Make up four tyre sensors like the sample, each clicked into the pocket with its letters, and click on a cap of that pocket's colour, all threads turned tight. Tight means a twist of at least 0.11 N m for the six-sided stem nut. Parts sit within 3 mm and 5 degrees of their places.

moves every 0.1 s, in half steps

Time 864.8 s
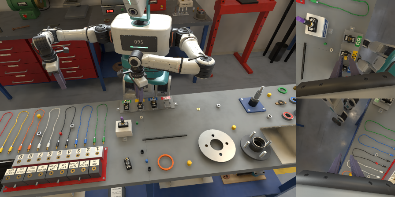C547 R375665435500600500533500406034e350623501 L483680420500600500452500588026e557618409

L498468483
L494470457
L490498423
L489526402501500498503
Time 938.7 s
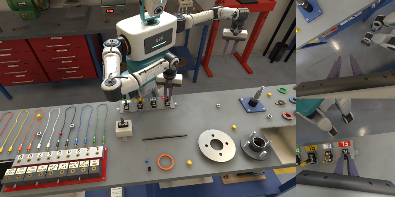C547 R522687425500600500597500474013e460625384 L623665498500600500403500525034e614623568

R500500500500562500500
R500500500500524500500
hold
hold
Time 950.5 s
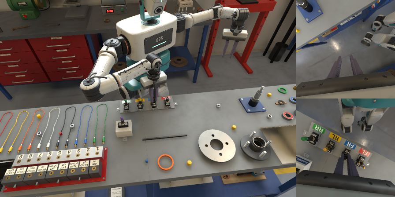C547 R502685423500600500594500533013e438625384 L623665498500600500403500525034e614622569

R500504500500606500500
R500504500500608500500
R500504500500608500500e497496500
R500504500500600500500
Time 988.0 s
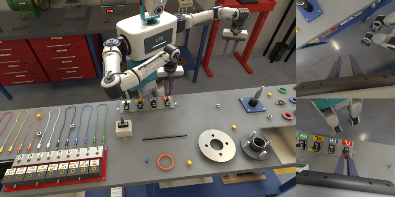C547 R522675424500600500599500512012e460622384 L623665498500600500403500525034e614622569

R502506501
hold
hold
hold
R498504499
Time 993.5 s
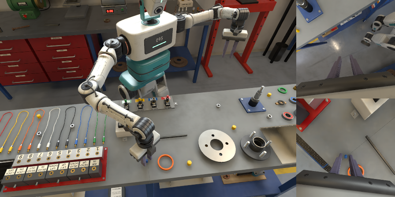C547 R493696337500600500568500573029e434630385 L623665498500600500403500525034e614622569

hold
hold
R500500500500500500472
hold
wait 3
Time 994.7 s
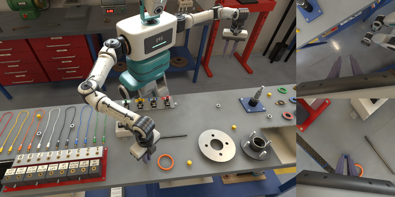C547 R493693338500600500568500573012e434630385 L623665498500600500403500525034e614622569

R504442539
R506444569
R508460589
R511476598
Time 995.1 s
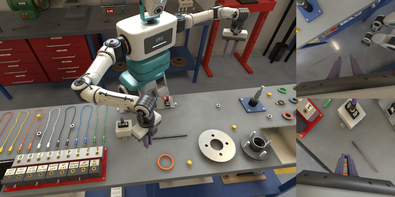C547 R495682354501600498568501573012e428627386 L623665498500600500403500525034e614622569

R511484604
R510486606e483492505
R510484606e490488502
R511484604
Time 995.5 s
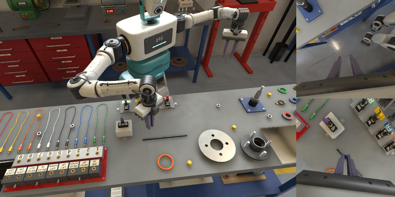C547 R497679376500600498568501573012e424625387 L623665498500600500403500525034e614622569

R511486604
R513486605
R513486605
R513484605
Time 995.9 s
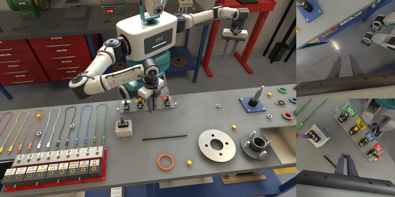C547 R500676399500600499569501573012e427624387 L623665498500600500403500525034e614622569

R510484606
R511488604
R511500588
R509510569
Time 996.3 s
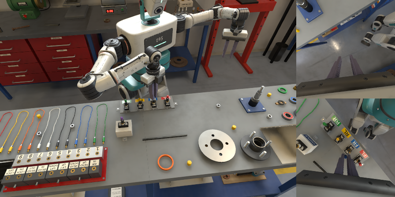C547 R502674417500600499568501573012e436622384 L623665498500600500403500525034e614622568

R504512539
R502510514
R502506504
Re502492501
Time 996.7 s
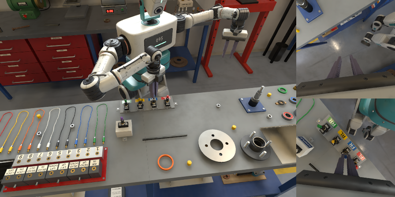C547 R503676423500600500569500573012e440623384 L623665498500600500403500525034e614622569

hold
hold
R500506497
R500510497
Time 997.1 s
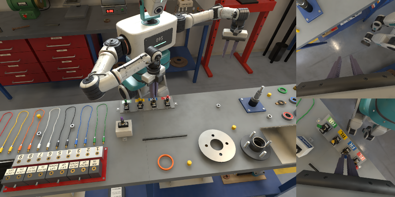C547 R503676422500600500568500573012e439622384 L623665498500600500403500525034e614622569

R500514500
R500518500
R500522500
R500520500
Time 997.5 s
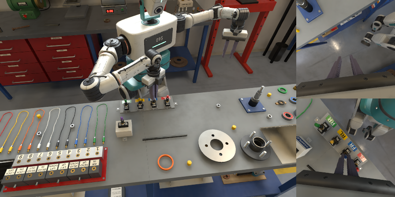C547 R503680423500600500568500573012e439624384 L623665498500600500403500525034e614622569

R500516500
R501516498
R501518498
hold
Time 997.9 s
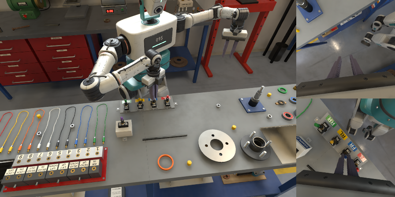C547 R503681423500600500568500573012e439624384 L623665498500600500403500525034e614622569

R501512498
R501504498
R501502498
R501498498
R501498498500500500500
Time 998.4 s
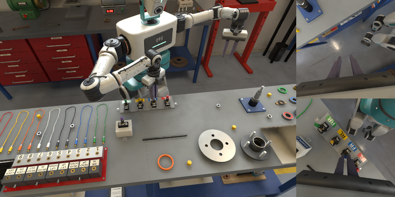C547 R503681423500600500568500573011e439625384 L623665498500600500403500525034e614622569

hold
hold
R501498498500500500511
hold
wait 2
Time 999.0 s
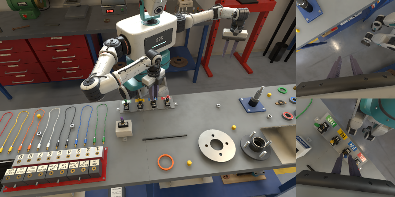C547 R503680422500600500568500573022e439624384 L623665498500600500403500525034e614622569

hold
hold
R500486497500500500513
R499464494
R501438483500500500515
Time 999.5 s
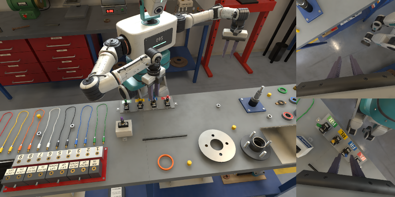C547 R503678422500600500568500573035e439623384 L623665498500600500403500525034e614622569

R504418470
R505414463500500500508e491440508
R505426463e487438510
R503446474e495456509
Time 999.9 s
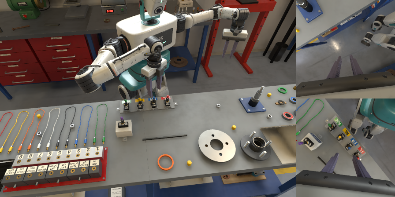C547 R504659414500600500568500573059e437612385 L623665498500600500403500525034e614622569

R501472486e498474506
R501492493
hold
R500500500
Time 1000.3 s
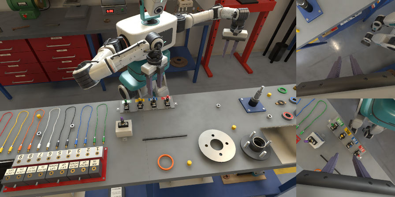C547 R504655412500600500568500573059e436609386 L623665498500600500403500525034e614622569

hold
hold
hold
hold
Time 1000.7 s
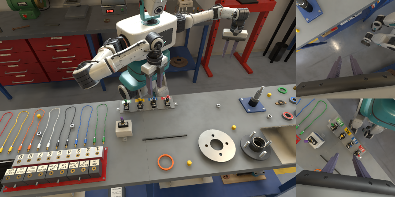C547 R504655412500600500568500573059e436608386 L623665498500600500403500525034e614622569

hold
hold
hold
hold
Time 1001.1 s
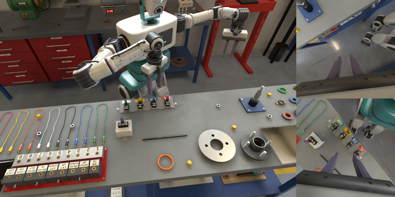C547 R504655412500600500568500573059e436608386 L623665498500600500403500525034e614622569

done
